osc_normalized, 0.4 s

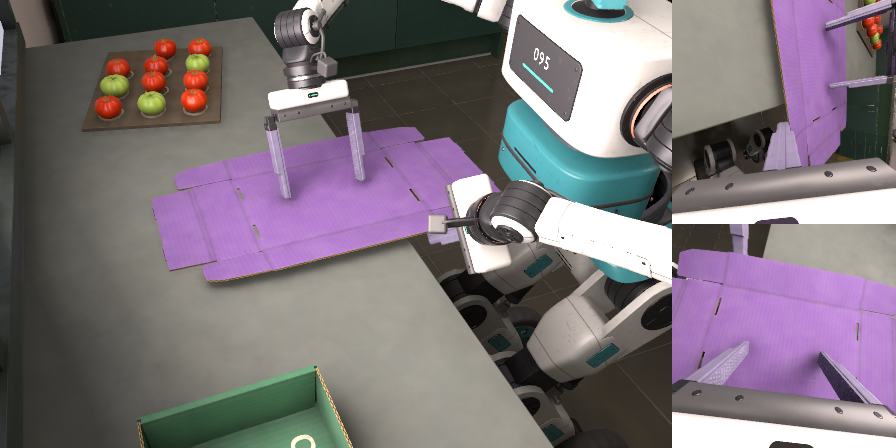R 489 -54 19, -6 42 -91, 99 14 0, 128. L 343 121 8, 8 -70 -71, 8 -71 70, 0. Base. Camera 689 837 673, -19 -75 -63, -97 24 0

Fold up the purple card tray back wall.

[0.000, 0.000, 0.000, 0.000, 0.000, 0.000, -1.00, 0.199, -0.112, 0.186, -0.070, -0.010, -0.004, 1.00, 0.000, 0.000, 0.000]
